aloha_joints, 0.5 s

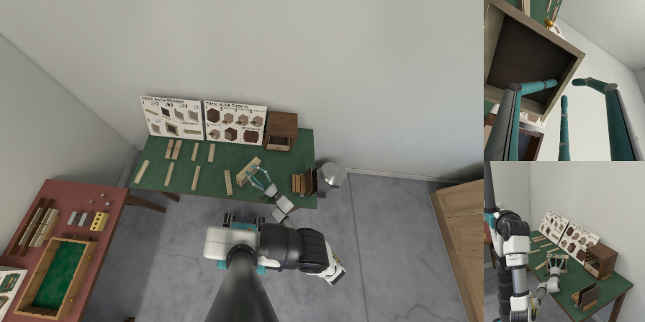R joints -17 35 -38 106 -5 28 19, 415 -3 162, 60 79 13, -7 -11 99, 36, tips 0 -24 199, 22 13 200, -21 12 200. Torso joints 480. Base. Camera 32 0 1181, 40 5 -92, 12 -99 0
[-0.294, 0.613, -0.671, 1.858, -0.079, 0.485, 0.331, 0.21, 0.000, -0.024, 0.199, 0.022, 0.013, 0.200, -0.021, 0.012, 0.200, 0.480, 0.000, 0.000, 0.000]

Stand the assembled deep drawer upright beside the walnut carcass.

[-0.379, 0.670, -0.618, 1.883, -0.063, 0.556, 0.318, 0.21, 0.000, -0.025, 0.199, 0.022, 0.012, 0.200, -0.021, 0.012, 0.200, 0.480, 0.000, 0.000, 0.000]
